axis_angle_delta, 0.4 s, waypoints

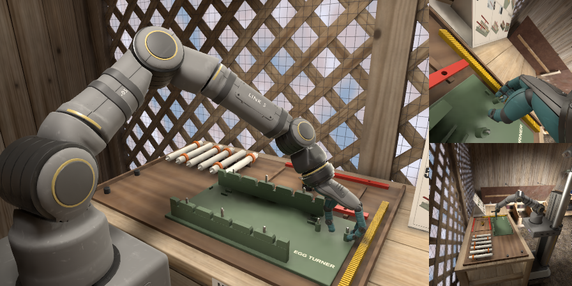R 483 -283 896, 1 0 -100, 0 -100 0, 26, tips 13 20 104, 18 59 105, 3 59 105. Base. Camera -118 -438 1300, 74 59 -34, 61 -79 -4

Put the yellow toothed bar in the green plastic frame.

position: -0.1 3.0 -0.1; rotation: -0.38 0.61 0.70 1.1; gripper: 1.6; thumb: 0.0 0.0 0.0; index: 0.0 -0.2 0.0; middle: 0.0 -0.1 0.1
